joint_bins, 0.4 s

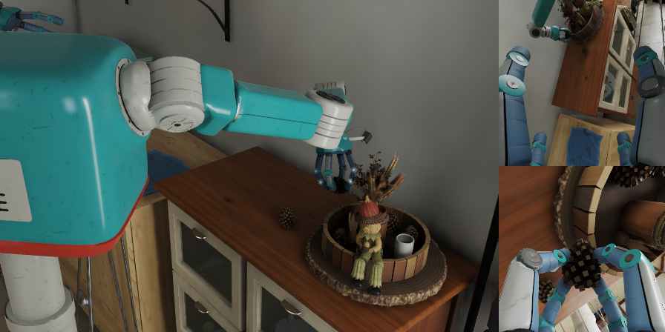R joints 41 59 -41 58 -115 104 23, 407 -572 117, -40 -14 -91, -85 41 32, 34, tips 0 -23 123, 24 0 123, 0 24 123, -25 0 123. L joints 51 49 -22 125 -77 71 -105, 355 78 440, 0 -84 -54, -100 2 -2, 126, tips 0 73 123, 73 0 123, 0 -73 123, -73 0 123. Torso joints 658. Camera -784 -481 799, 88 9 -47, 11 -99 1

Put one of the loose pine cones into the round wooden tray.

137 127 121 93 125 136 118 38 128 128 128 128 128 128 128 128 128 128 128 128 128 128 128 128 128 128 128 255 128 128 128 128 128 128 128 128 128 128 128 128 128
